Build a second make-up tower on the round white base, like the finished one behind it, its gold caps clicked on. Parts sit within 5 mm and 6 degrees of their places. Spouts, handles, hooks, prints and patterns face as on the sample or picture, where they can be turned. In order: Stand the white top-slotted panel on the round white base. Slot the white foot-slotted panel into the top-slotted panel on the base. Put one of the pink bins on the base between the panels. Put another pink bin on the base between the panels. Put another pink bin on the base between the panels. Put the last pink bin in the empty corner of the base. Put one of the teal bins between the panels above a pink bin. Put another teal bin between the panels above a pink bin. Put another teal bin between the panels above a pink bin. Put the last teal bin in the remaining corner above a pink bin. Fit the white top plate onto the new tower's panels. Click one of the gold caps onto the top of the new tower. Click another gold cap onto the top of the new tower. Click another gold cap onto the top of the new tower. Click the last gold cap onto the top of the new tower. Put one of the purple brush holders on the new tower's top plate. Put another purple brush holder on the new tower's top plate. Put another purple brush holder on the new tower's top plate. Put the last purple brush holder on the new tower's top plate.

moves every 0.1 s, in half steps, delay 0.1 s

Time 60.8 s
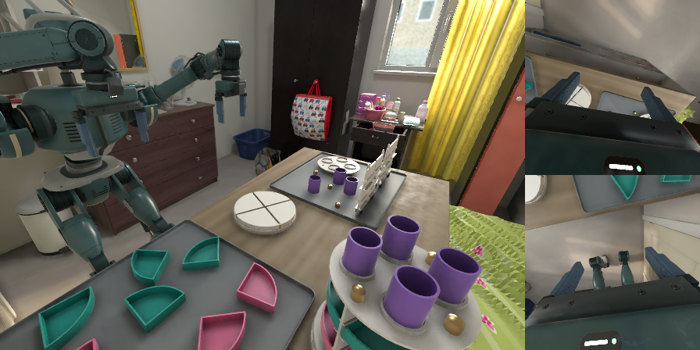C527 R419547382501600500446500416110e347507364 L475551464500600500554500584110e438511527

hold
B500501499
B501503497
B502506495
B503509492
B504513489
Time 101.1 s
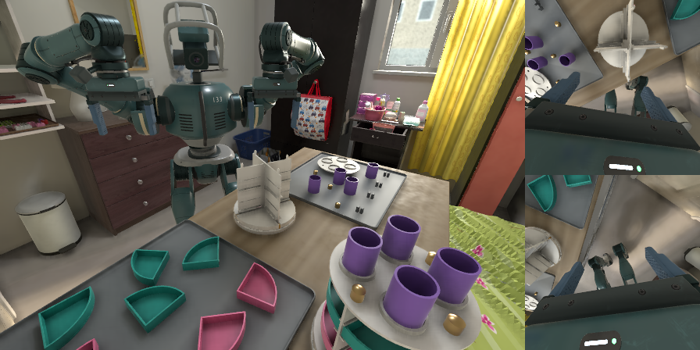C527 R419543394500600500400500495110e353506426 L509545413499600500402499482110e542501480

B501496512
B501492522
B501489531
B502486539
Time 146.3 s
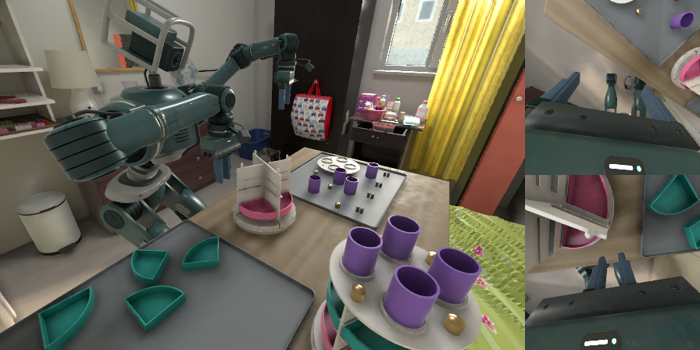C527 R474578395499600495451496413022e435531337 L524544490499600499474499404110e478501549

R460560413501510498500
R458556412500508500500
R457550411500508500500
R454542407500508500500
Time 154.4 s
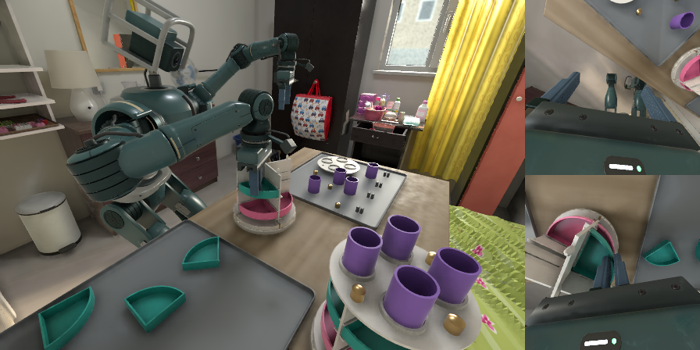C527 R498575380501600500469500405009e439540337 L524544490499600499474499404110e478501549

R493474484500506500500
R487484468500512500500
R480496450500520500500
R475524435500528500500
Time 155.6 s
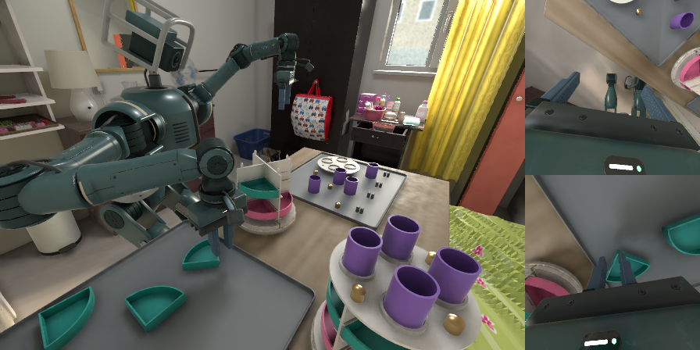C527 R479594346501600500425501434023e408548330 L524545490499600499474499404110e478501549

R417508441500536500500
R413500443500536500500
R411496446500536500500e411512525 Le499500502
R407494449500534500500
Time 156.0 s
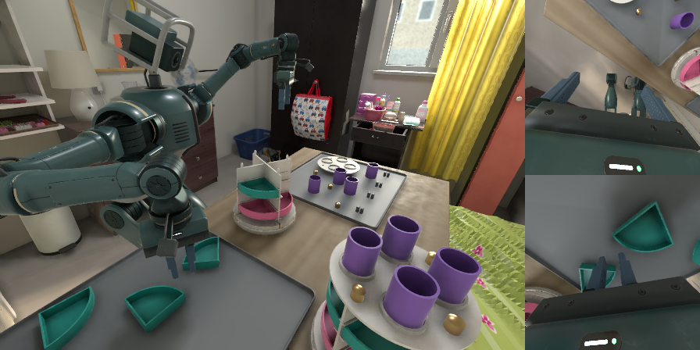C527 R461596334501600500410501456023e388549332 L524545490499600499474499404110e478501549

R409496450500534500500
R408498451499534502500
R407500453499532502500e433510538
R408502459501530503500e434512541
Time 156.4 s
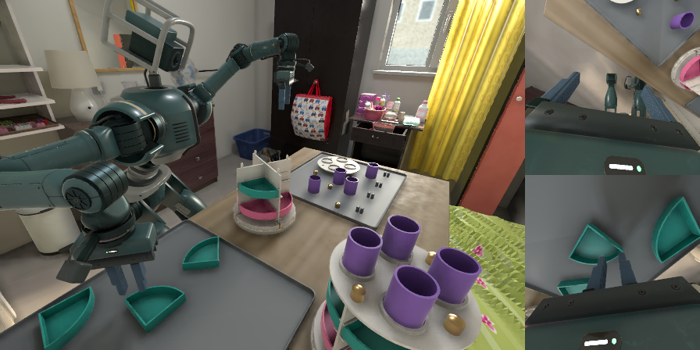C527 R441595323501600500402501480023e370551339 L524545491499600499474499404110e478501549

R416504464502526501500e445508539
R436506474500518500500e459502531
R458504483499512502500e476504520
R481502493499506502500e490502508
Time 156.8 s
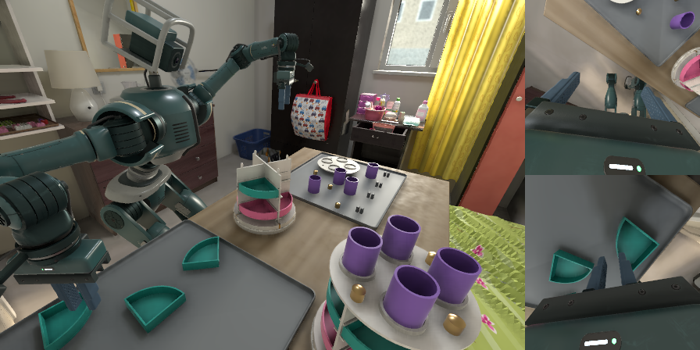C527 R425596316501600500400501497023e358553347 L524545491499600499474499404110e478501549

hold
hold
hold
R500500500
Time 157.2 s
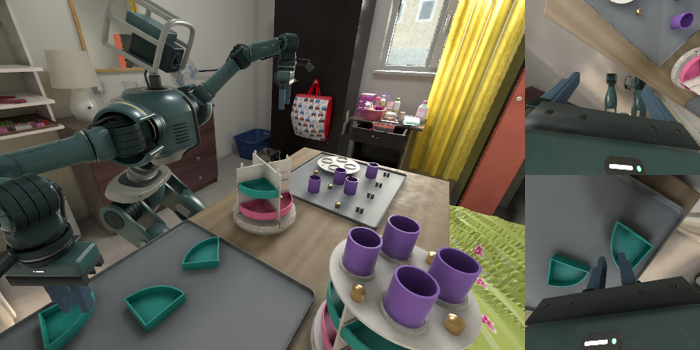C527 R424596316501600500400501499023e357553349 L524544491500600499474499404110e478501549

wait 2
R500514500
R500530500
R499536502501500498500
R499532502501500498478
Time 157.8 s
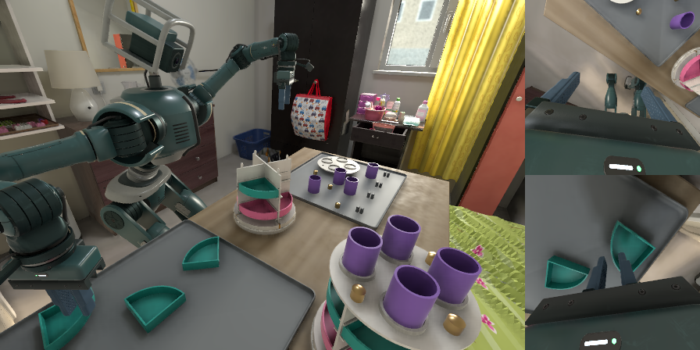C527 R424599316500600500400500499023e356553349 L524545491500600499474499404110e478501549

R500520500
hold
R500502500
hold
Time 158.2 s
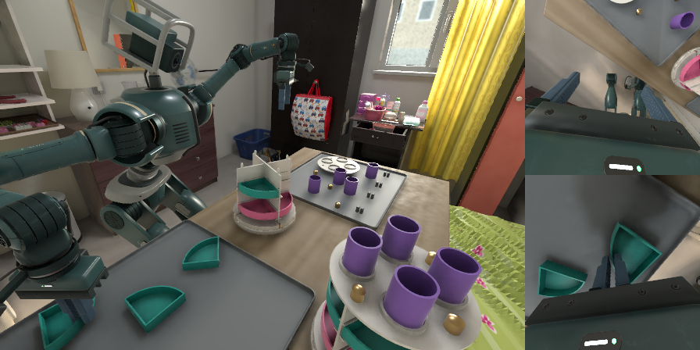C527 R424604316501600500400501498005e356554349 L524545490499600499474499404110e478501549

hold
hold
hold
R500484500
R500468500e504504498
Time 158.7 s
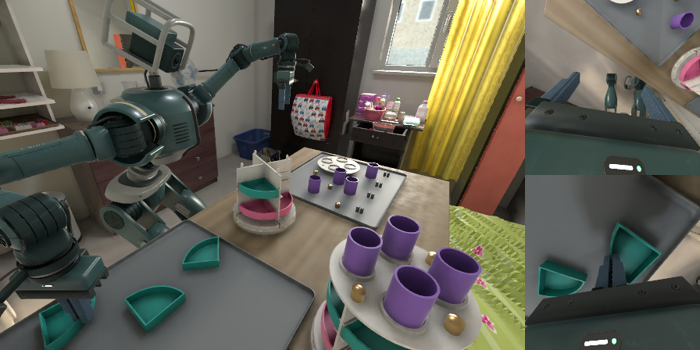C527 R424604316501600500400501498004e356554349 L524545491499600499474499404110e478501549

R504466505
R511474512
R526482526
R545484540
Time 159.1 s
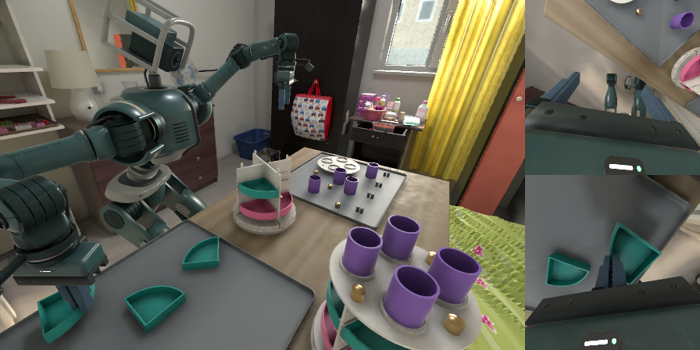C527 R425597318501600500400501499004e357554349 L524545490500600499474499404110e478501549

R568488550500502500500
R584490550500504500500e563494457
R598492543500506500500e580496451
R604496534500506500500e590490450
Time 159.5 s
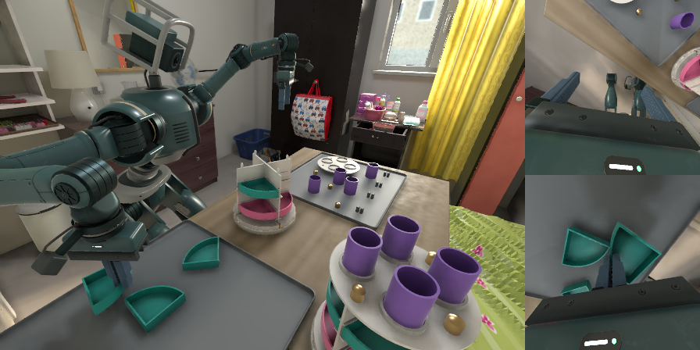C527 R441595328501600500400501501004e365552342 L524545491500600499474499404110e478501549

R607498525500508500500e599486456
R606502519500508500500
R606500515501506498500
R608500516501506498500
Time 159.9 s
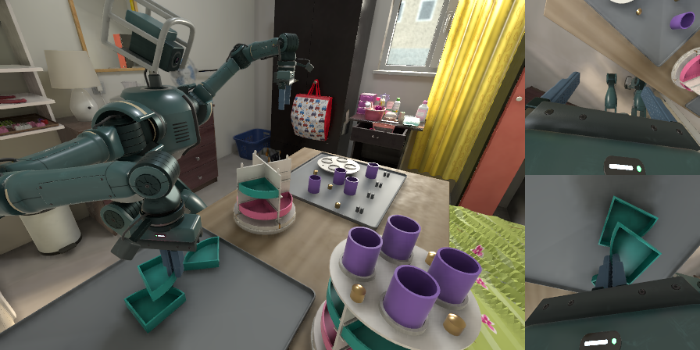C527 R464594333500600500400500506004e386550333 L524545491500600499474499404110e478501549

R608496520
R604492525
R602482533498502499500
R599474538e603484513
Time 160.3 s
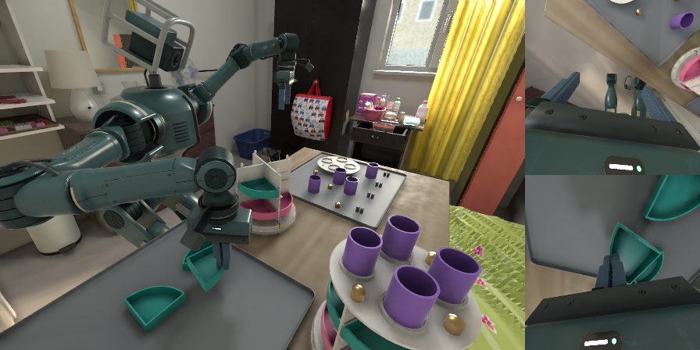C527 R487593338500600501400500509004e409548330 L524544490500600499474499404110e478501549

R596468539498504499500
R596466539
R596466539501506498500
R595466541501506498500
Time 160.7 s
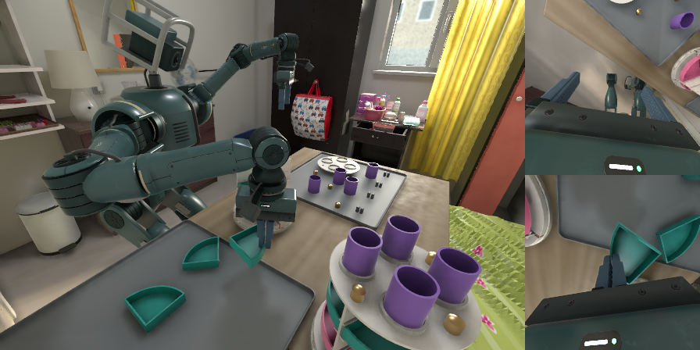C527 R507586347500600500401500511004e431545333 L524544490500600499474499404110e478501549

R595464541500506500500
R594464542498506499500
R593466547499508497500
R586468554499508497500
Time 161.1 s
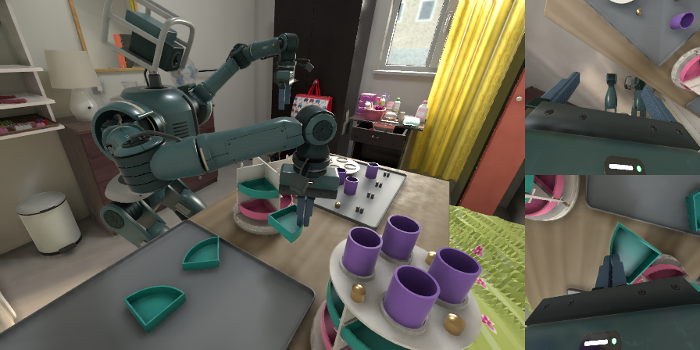C527 R528578356500600501401500516004e452541344 L524545491500600499474499404110e478501549

R572472566500510500500
R553478581500510500500
R519488590499512497500
R486500593499512497500
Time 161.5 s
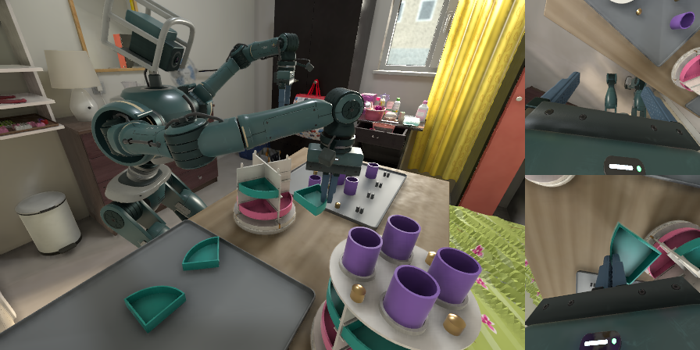C527 R541573371500600501403500524004e468537360 L524545491500600499474499404110e478501549

R460512583500510500500e484502480
R448516571502508501500
R452514550502506501500
R464512532502504501500
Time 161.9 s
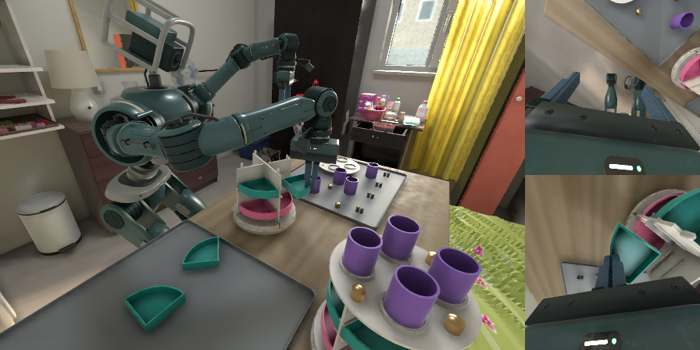C527 R533575388502600500405501530004e466537358 L524545491499600499474499404110e478501549

R482506514
R494502506
hold
hold
hold
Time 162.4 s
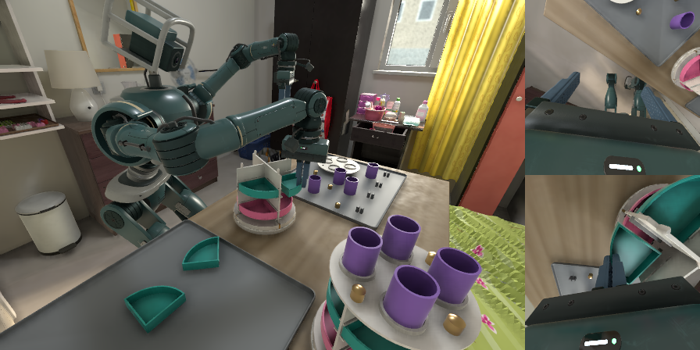C527 R529576391501600501405501532004e464538356 L524545491500600499474499404110e478501549

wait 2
R489500503
R480502506
R480504506
R484504507
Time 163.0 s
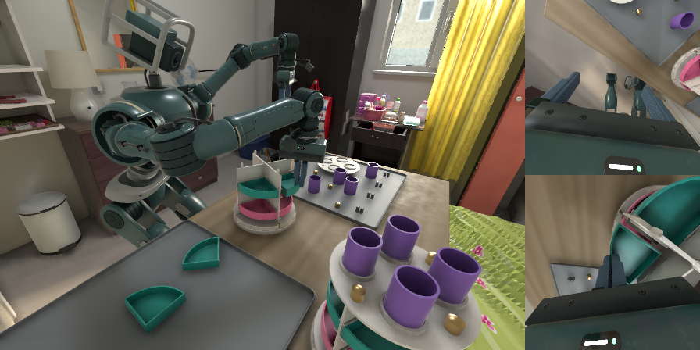C527 R527577392501600501405501532004e463538354 L524545490500600499474499404110e478501549

R491502504
hold
hold
hold
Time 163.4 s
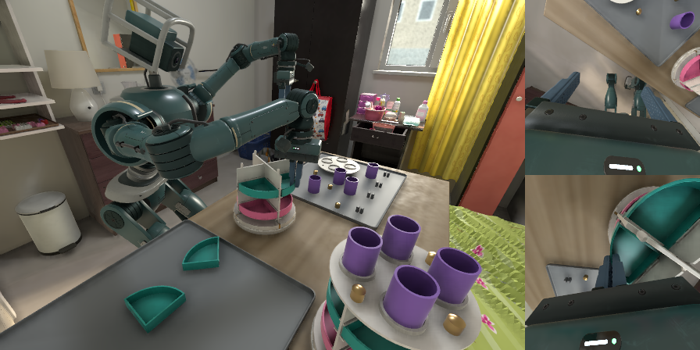C527 R525577393501600501405501532004e462539353 L524544491500600499474499404110e478501549

R500500500498500499510
R500500500498500499506
hold
hold
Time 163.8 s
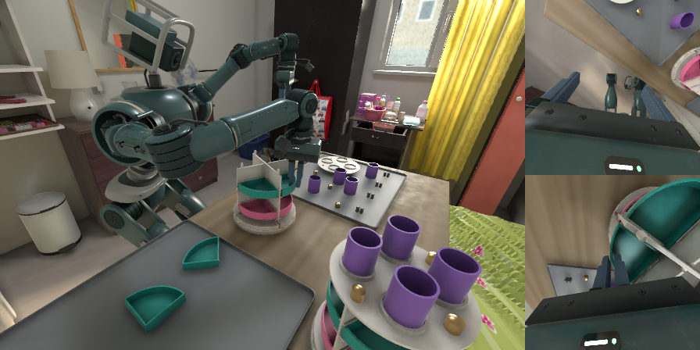C527 R525577393502600500405502532009e462539353 L524545491500600499474499404110e478501549

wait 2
R493500503502500501500
R488500504
hold
R496500500
hold
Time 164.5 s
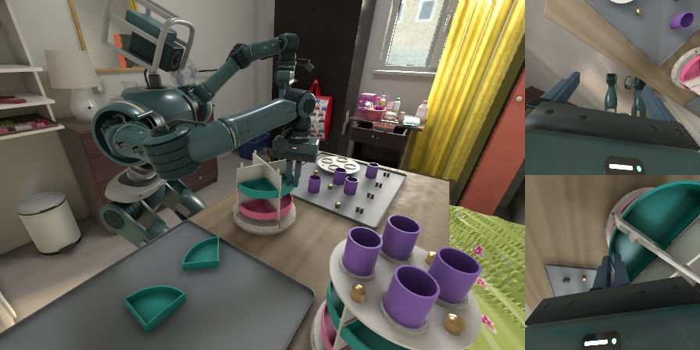C527 R523577393501600501405501532009e461539352 L524544490500600499474499404110e478501549

R500500500
hold
R500498500
R503484499
R507468497500500500514
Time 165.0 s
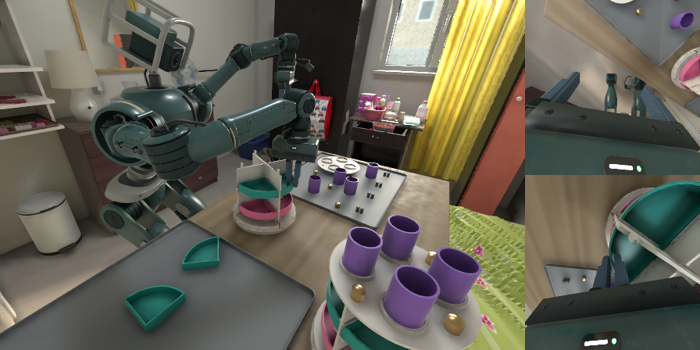C527 R523577393501600501405501532009e461539352 L524545491499600499474499404110e478501549

R509466494500502500500
R507472485500504500500
R508474465500508500500
R506474442500512500500
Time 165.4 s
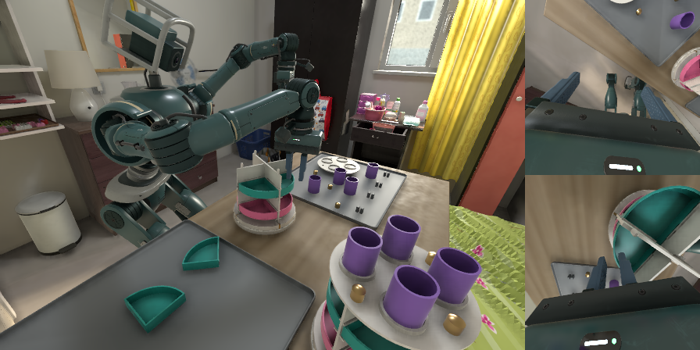C527 R525571391501600501406501533023e462536354 L524545491500600499474499404110e478501549

R497482422500514500500
R482496413500510500500
R460518421500508500500
R442538435499508502500
